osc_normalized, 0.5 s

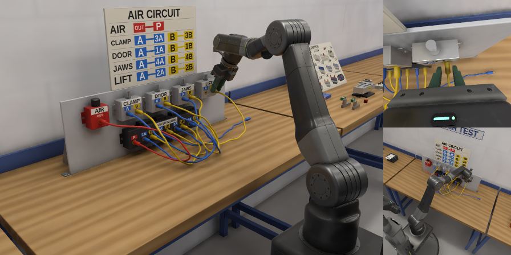R 739 -189 189, 49 5 -87, 10 -100 0, 26. Base. Camera -362 846 555, 73 -59 -34, -64 -77 -1

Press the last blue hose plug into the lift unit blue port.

[-0.090, -0.211, 0.212, 0.002, 0.001, -0.389, 0.52, 0.000, 0.000, 0.000]
